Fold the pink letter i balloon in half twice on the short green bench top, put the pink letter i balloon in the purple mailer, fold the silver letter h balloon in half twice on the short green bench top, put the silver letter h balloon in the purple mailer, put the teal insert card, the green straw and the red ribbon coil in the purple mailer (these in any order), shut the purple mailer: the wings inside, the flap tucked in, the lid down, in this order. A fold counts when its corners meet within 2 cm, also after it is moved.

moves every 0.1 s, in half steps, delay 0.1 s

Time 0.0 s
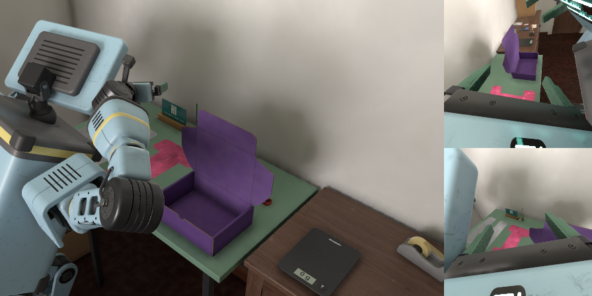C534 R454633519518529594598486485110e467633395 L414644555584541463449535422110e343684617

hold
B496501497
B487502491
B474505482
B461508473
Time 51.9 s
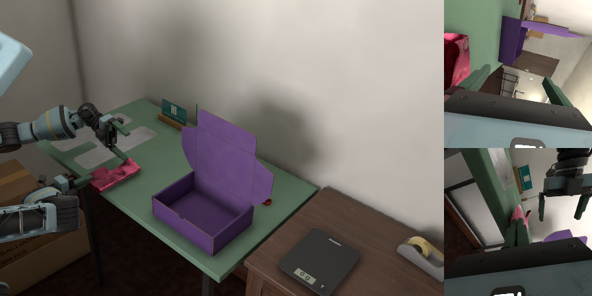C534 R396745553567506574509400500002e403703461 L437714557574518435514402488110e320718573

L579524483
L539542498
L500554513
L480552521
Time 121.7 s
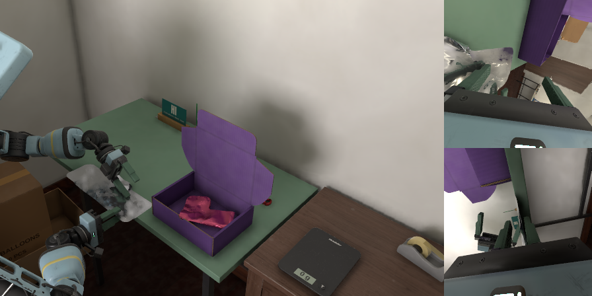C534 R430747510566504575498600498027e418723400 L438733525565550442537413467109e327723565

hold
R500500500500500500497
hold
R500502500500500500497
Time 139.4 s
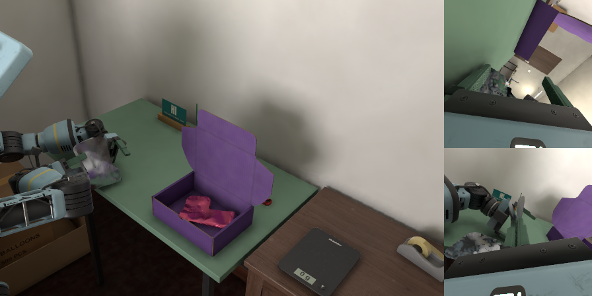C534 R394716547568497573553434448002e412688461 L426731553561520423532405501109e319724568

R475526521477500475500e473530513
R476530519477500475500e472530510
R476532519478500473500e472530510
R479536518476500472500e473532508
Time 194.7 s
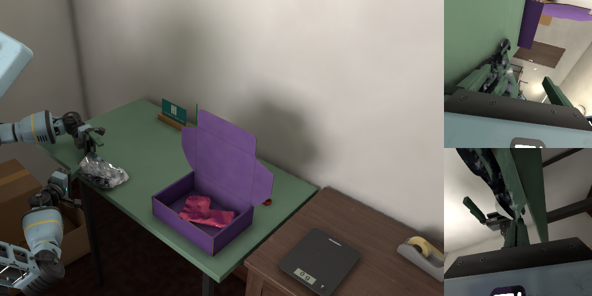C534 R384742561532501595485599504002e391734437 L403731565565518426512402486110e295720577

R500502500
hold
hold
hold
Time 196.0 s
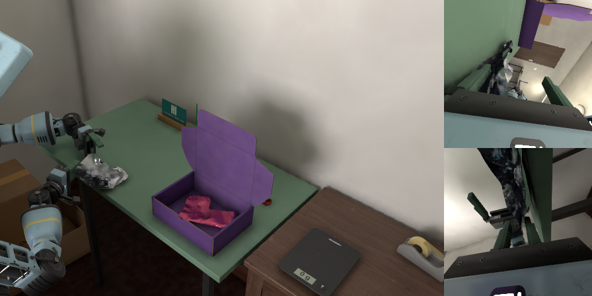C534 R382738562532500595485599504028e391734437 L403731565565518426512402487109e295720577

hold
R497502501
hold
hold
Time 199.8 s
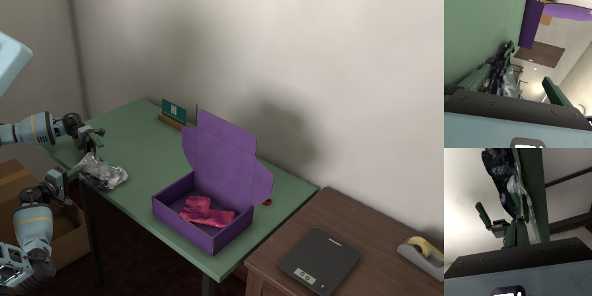C534 R386740559552503586488599504002e384736440 L403731565565518426512402487109e295720577

hold
hold
R502500501
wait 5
R502500501
hold
hold
hold
R504502500498500499500
R510504498496502498500 L501506503
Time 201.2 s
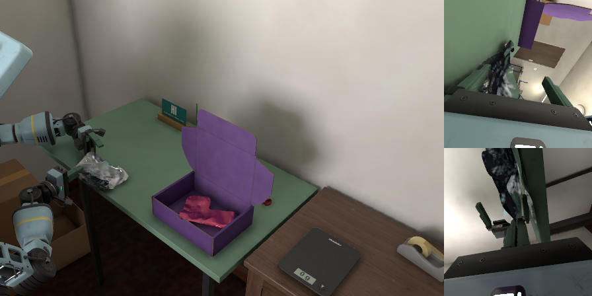C534 R387740559552503585489599503002e385736440 L403731565565518426512402487109e295720577

R516506495493502496500 L504504505
R522506493489502494500 L504504505
R524506492488504494500 L504504505
R523506491488504496500 L504504505502500501500
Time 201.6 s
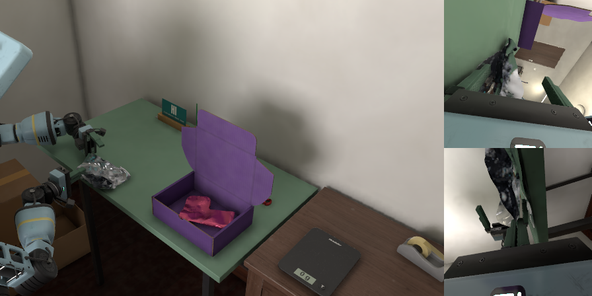C534 R391742557554507584492600496002e387735439 L404731566565518426512402487109e296720577

R517506493490502497500 L503504504
R513504496495502497500 L503504504
R508506497
R504510500498502499500
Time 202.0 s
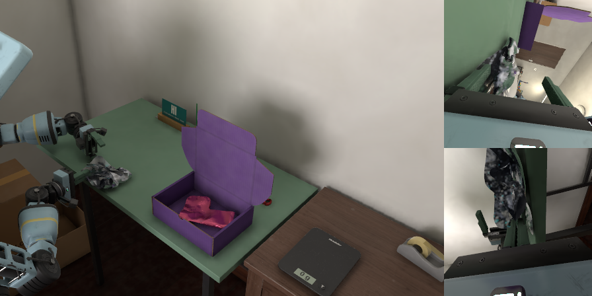C534 R394743556555510583494599492002e388735438 L405731567565518426512402486109e297720577

R502516501
R502518501
R503516499
R501512498
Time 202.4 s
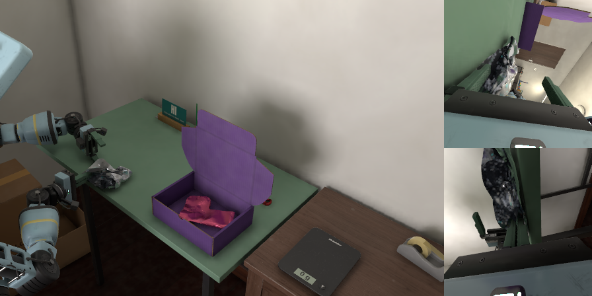C534 R394746556555510583494599491002e387736438 L405731567565518426512402486109e297720577

R500508500
hold
hold
hold
L498502504504498505500
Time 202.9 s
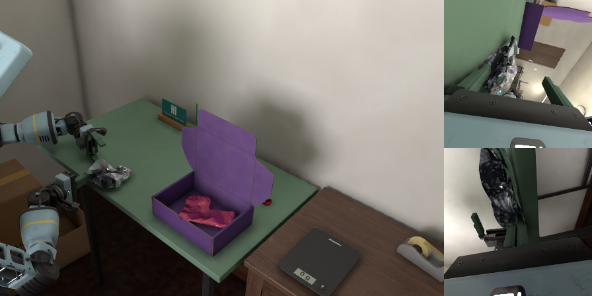C534 R394746556555510583495600492002e387736438 L405731567565518426512402486109e297720577

L494498508509498509500
L481500519516498517500
L469504529522496523500
L462506534525494526500
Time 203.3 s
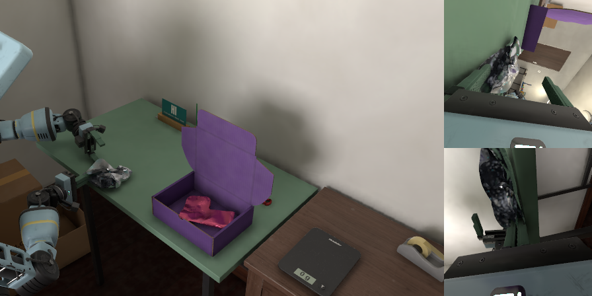C534 R394746556555510583495600492002e387736438 L401731571564534431524406476110e293714581

L461506536525494526500
L466500534525496526500
L472490528524496528500
L481476519524494528500
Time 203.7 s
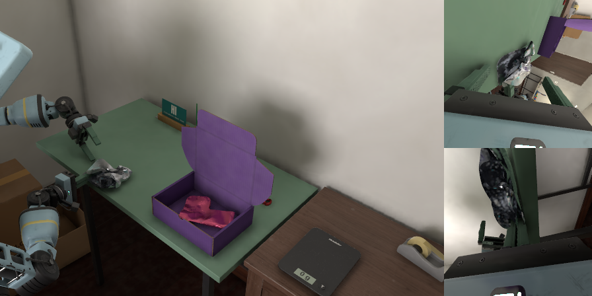C534 R394746556555510583495600492002e387736438 L393731578557558442543419461110e287704587

L490464511525494526500
L498460504525496526500
L502464501525496526500
L507470495525496526500
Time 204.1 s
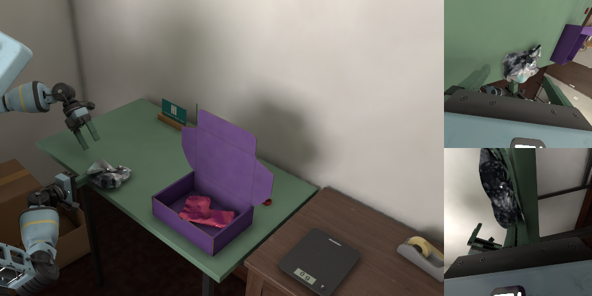C534 R394746556555510583495600492002e387736438 L392723579545578458560438449110e292695591

L513474489525496526500
L521478482523494525500
L525484479521494525500
L521488482517496520500
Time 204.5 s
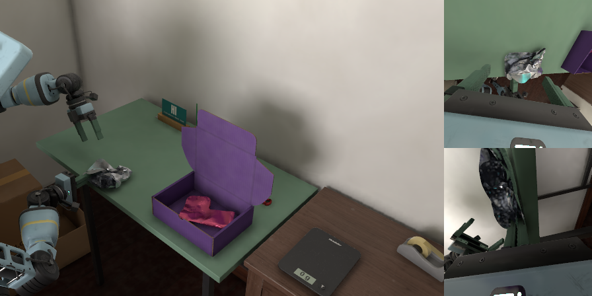C534 R394746556555510583495600492002e387736438 L395719576532591473570458443110e305692591

L514492487511498513500
L505496494506500505500
hold
L502500501500500500500
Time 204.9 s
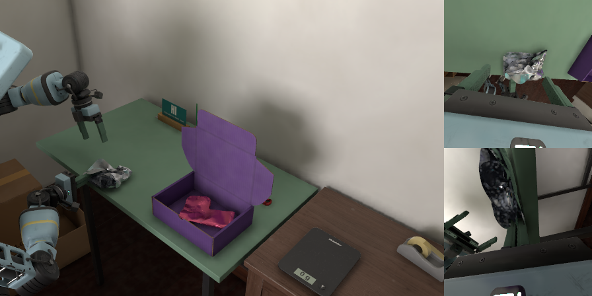C534 R394746556555510583495600492002e387736438 L397717574525595481574469441110e311691591

hold
L501500498
L503500481496502495500
L504502462491504491500
L508502437486506484500
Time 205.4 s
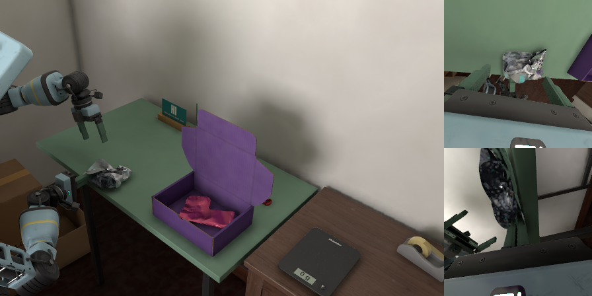C534 R394746556555510583495600492002e387736438 L398717571527594479573466441110e310692591

L512500412480508478500
L513500401477510475500
L512502398475512474500
L513502401475512474500
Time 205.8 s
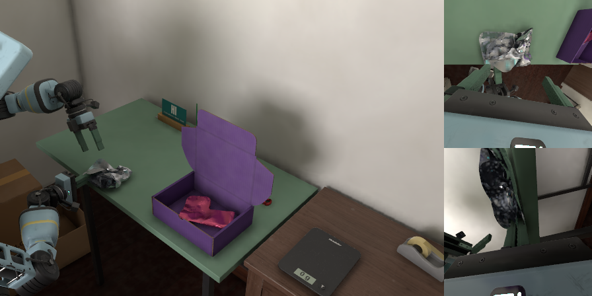C534 R394746556555510583495600492002e387736438 L400717552540584463562446443110e307699588

L513506410477510475500
L511524436482506482500
L509544462486502488500
L513550489489500490500
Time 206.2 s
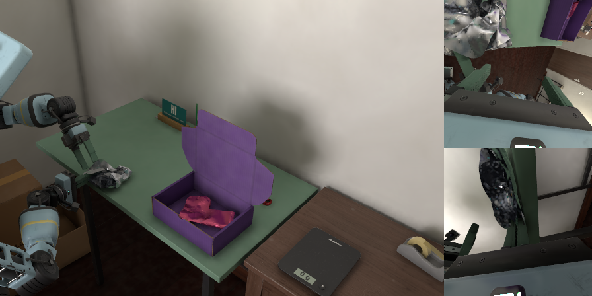C534 R394746556555510583495600492002e387736438 L403722534550569448548428450110e304708584

L515544510493500492500
L518524525493500492500
L523506534491500491500
L524498537491500491500
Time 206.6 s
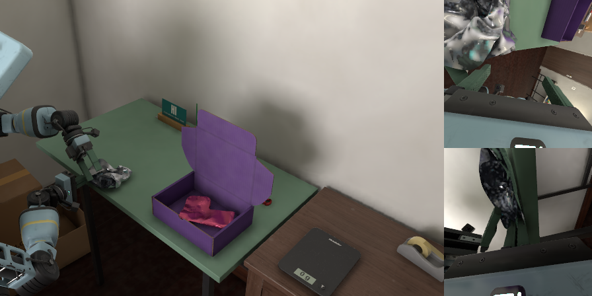C534 R394746556555510583495600492002e387736438 L407728538554562443543422455110e302712582

L523498539491500491500
L519498541488500489500
L515498541485500485500
L510498541484500483500
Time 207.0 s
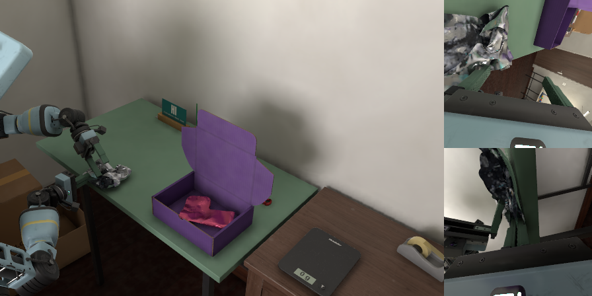C534 R394746556555510583495600492002e387736438 L411727546559552438535414463110e302714581

L508498540482498482500
L507502538481498481500
L507506535482500482500
L504512527485500485500
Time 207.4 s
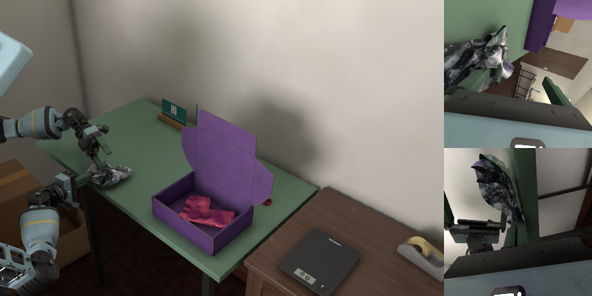C534 R394746556555510583495600492002e387736438 L412727555565534432523406475110e301718578

L501516516488500489500
L500514509491500491500
L500510504494500495500
L501506503
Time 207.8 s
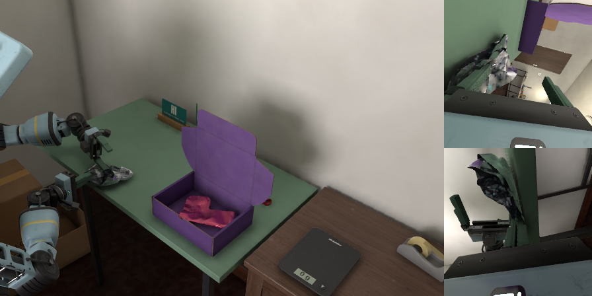C534 R394746556555510583495600492002e387736438 L412729557567524430517403483110e301722575

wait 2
L500502500
hold
L499504502499500497500
L499502502
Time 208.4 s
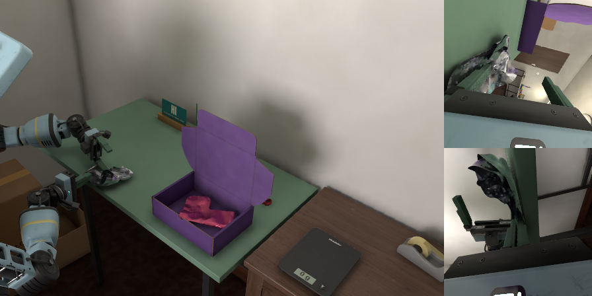C534 R394746556555510583495600492002e387736438 L412730557567524430516403483110e301722575

L498480504
L496454503
L499440493504502502500
L507442479504504505500
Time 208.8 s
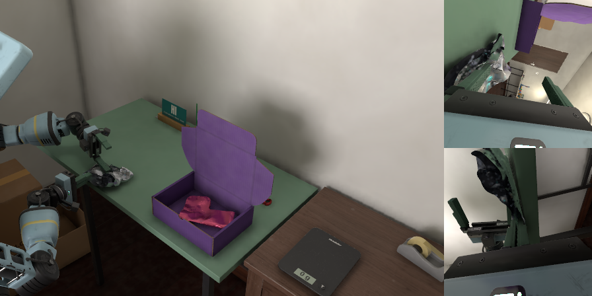C534 R394746556555510583495600492002e387736438 L412722557567524430516403482110e300719577

L518452462504504505500
L524466449506506505500
L523478456504506505500
L518484469503504504500
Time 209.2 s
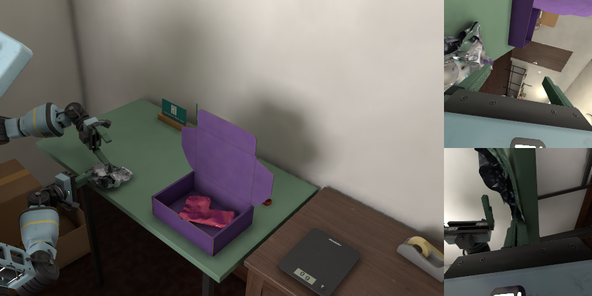C534 R394746556555510583495600492002e387736438 L416714548563529428519404478110e306716579

L508492484
L503498495
hold
hold
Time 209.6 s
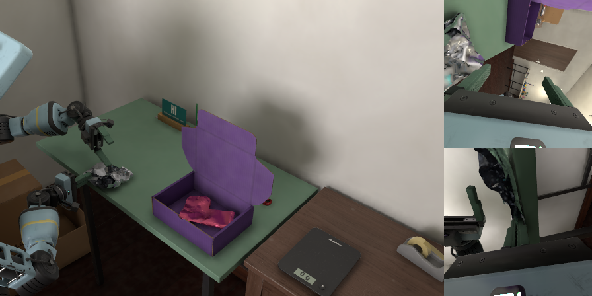C534 R394746556555510583495600492002e387736438 L417713545562530428520405477110e307715579

L503508495498504499500
L508516489496508498500
L512526481494512495500
L514534478492516494500
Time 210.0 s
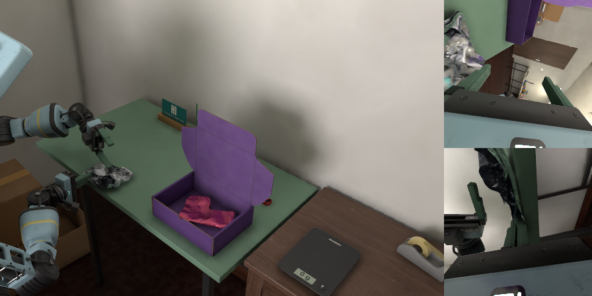C534 R394746556555510583495600492002e387736438 L418716543559527424516404478110e310718577

L516540479491510495500
L517540484495504497500
L514540490497500496500
L512538490497500496500
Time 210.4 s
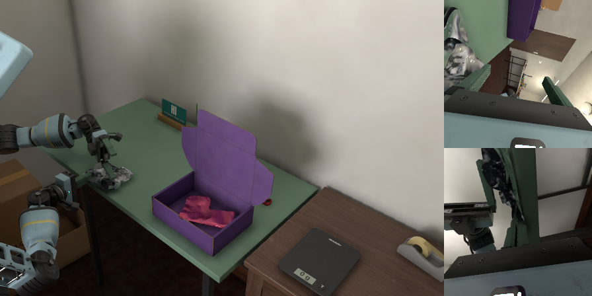C534 R394746556555510583495600492002e387736438 L422724539555522420512402482110e315722571

L508532493
L505526496
L502520501
L502518501
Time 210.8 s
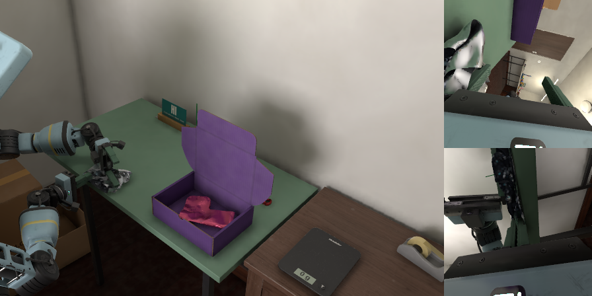C534 R394746556555510583495600492002e387736438 L423729538556520419511402483109e316724569

hold
L499512502
hold
hold
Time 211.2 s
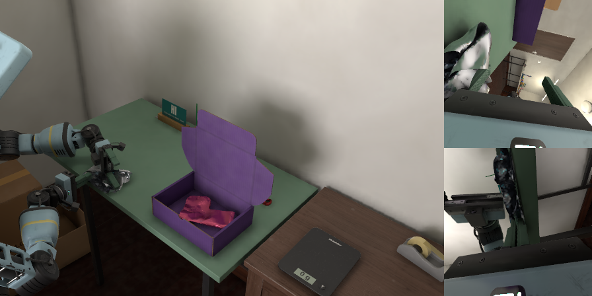C534 R394746556555510583495600492002e387736438 L423730538556520419511402483109e316724569

hold
hold
L499494502501502503500
L497480501501504503500
L494462499504508502500
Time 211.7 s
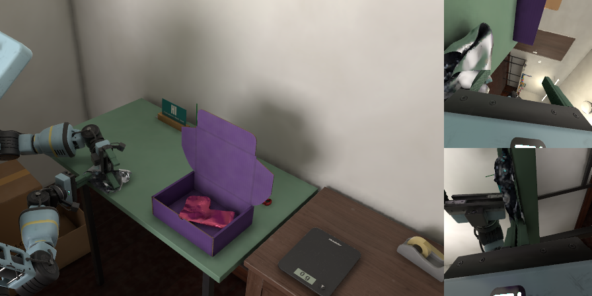C534 R394746556555510583495600492002e387736438 L423729538555521419512402482110e316723570

L488454494505512503500
L474468484509520505500
L466494475511524506500
L474522480507518504500
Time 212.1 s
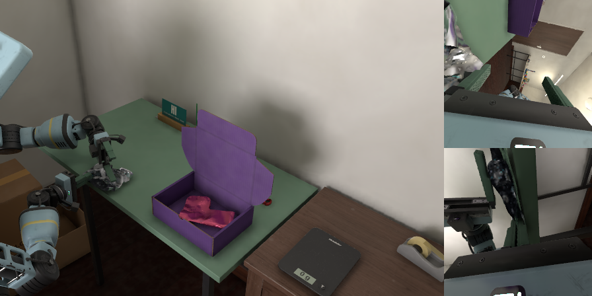C534 R394746556555510583495600492002e387736438 L418722535542528414512404475110e318719573

L487536491
L496538498499504502500
L500530500
L500522500
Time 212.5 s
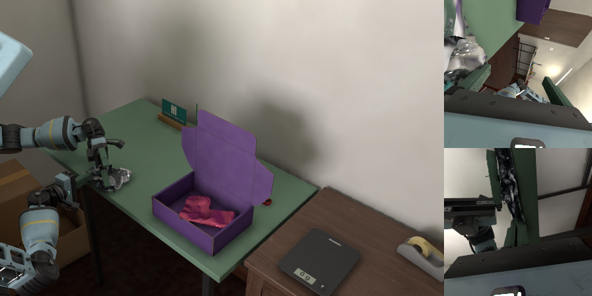C534 R394746556555510583495600492002e387736438 L416728533538529412512404473109e318720572

L500514500
L501500503500496500500
L503482504498494499500
L505462507498490499500
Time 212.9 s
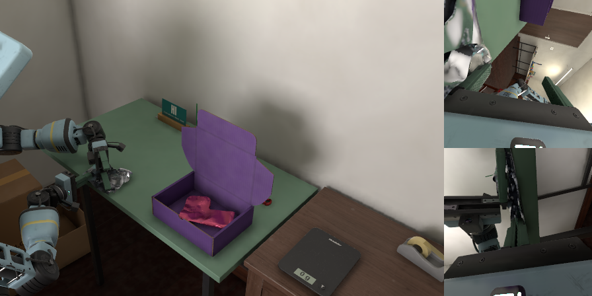C534 R394746556555510583495600492002e387736438 L416729533540529413512404474110e317721572

L510448514498486499500
L523458534496478495500e491498504
L537476551492472494500
L540498553491472495500
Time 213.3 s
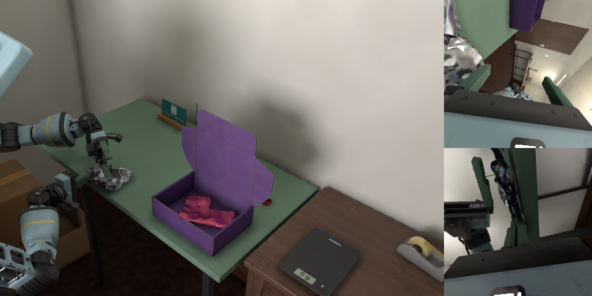C534 R394746556555510583495600492002e387736438 L420720538551526418513403478110e315720573

L536512548494476495500
L524530528496484495500
L511542510496494498500
L504538502
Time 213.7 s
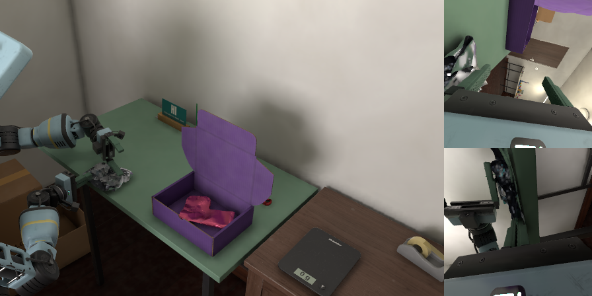C534 R394746556555510583495600492002e387736438 L426724546564520426513402485110e315723571

L503530499498500499500
L501524498
L500516500
L502510501
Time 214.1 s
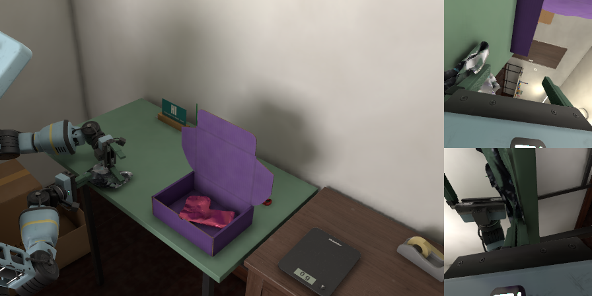C534 R394746556555510583495600492002e387736438 L426729546564519425512402486109e316724569

hold
hold
hold
R500504500
R500498500499498502510
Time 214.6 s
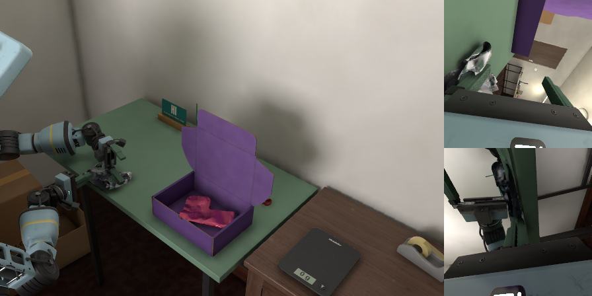C534 R394746556555510583495600492002e387736438 L427730546564519425512402486109e316724569

R500496500500498500507
R500496500498500499508
R500498500
R500494500499500502511
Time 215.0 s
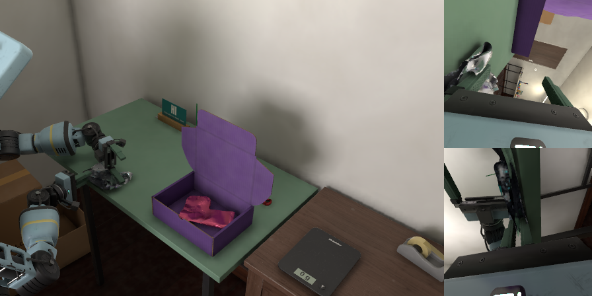C534 R394744556555510583495600492020e388735437 L427730546564519425512402486109e316724569

R494496490502502501500e505502496
R487502477503502499518
R478502464503504499500
R470516450501506498527
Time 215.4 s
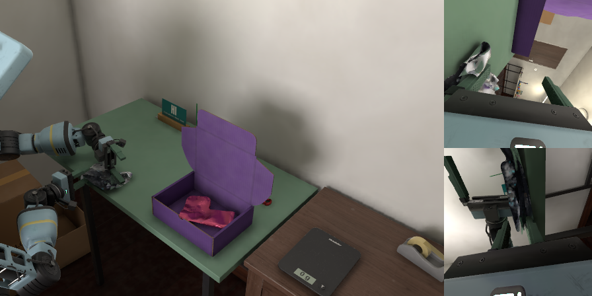C534 R392742552557507582496600494038e388737435 L426730546564519425512402486109e316724569

R463520440501506498500
R466512439505506498517 L500500500
R473510452505506498500 L494500495
R482508466504504497500 L489500487
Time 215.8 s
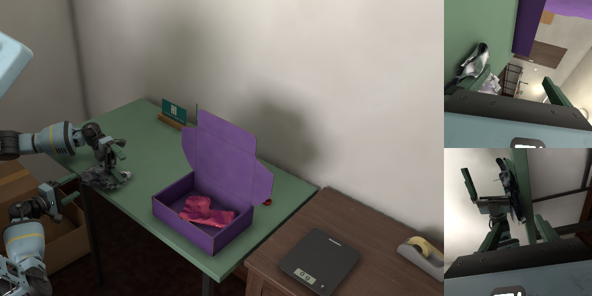C534 R385746539561504579498600497070e384742426 L426730546564519425512402486110e315725569

R490504484 L483500480
L479502475
R500500500 L480502478
L486498484
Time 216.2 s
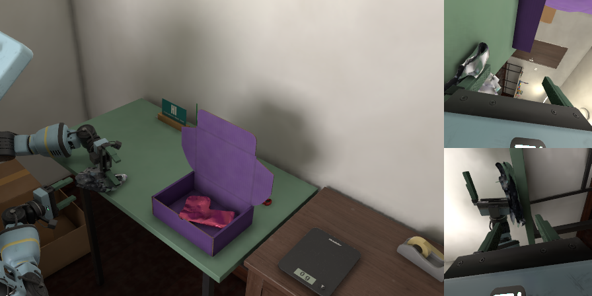C534 R384746538561503579498600497070e383743425 L422730541564519425512402486110e310726569

L493492492504500505500
L498482499511498510500
L499470502516496517500
L495464504520496522500
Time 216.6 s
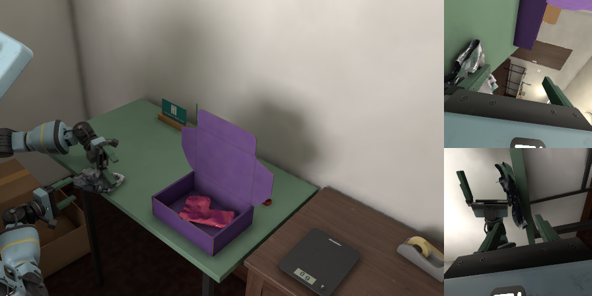C534 R384746538561503579498600497070e383743425 L421725541563532429522405477110e309722574

L489464512524496524500
L481472519525494526500
L470482527525494526500
L462490534525494526500
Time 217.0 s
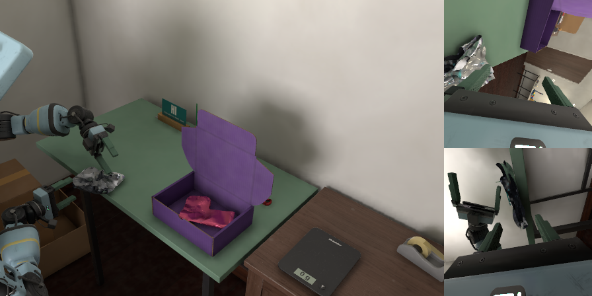C534 R384746538561503579498600497070e383743425 L417720545558553439539415463110e309710583

L457494539525494526500
L456496538525496526500
L456496538525496526500
L456494540523494525500
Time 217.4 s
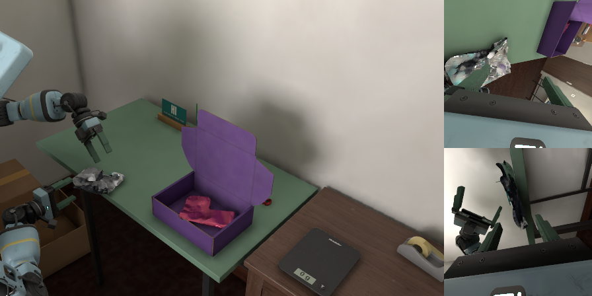C534 R384746538561503579498600497070e383743425 L407719553548574453556433451110e306700588

L454494541525494526500
L454494541525496526500
L456492538523496525500
L458492537523494525500
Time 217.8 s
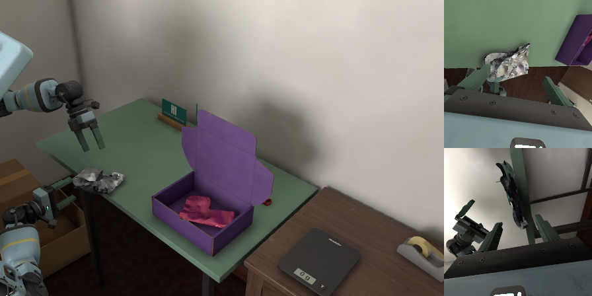C534 R384746538561503579498600497070e383743425 L397718562534589470569455443110e305693591

L466494530518496521500
L475496521513498514500
L488498510
L496500503
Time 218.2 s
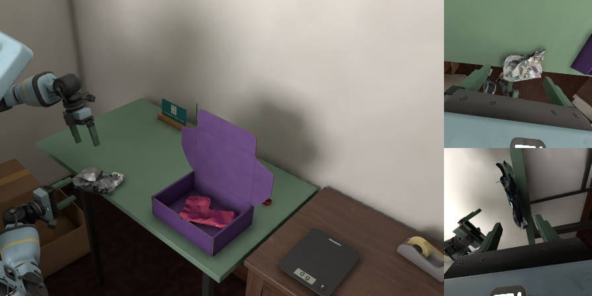C534 R384746538561503579498600497070e383743425 L392717567525595481574469441110e306689592

L500500500500500500500
hold
L503500499
L508500493496500495500
L515502485490502488500
L521502477484502483500
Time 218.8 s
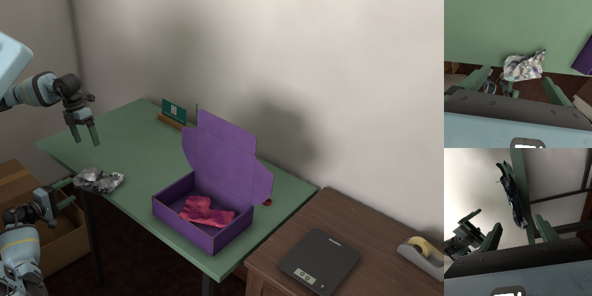C534 R384746538561503579498600497070e383743425 L393717566528593477573464442110e305690592

L526502471479502475500
L531502467476502472500
L533502467476504472500
L533500467476504472500
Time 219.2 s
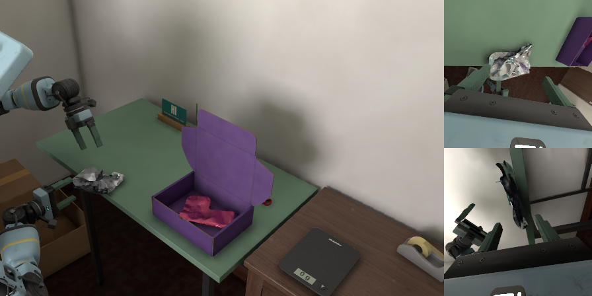C534 R384746538561503579498600497070e383743425 L399717560542583464564444447110e302696591

L533498467476502472500
L531498467476502472500
L531500467476502472500
L531500467476502472500
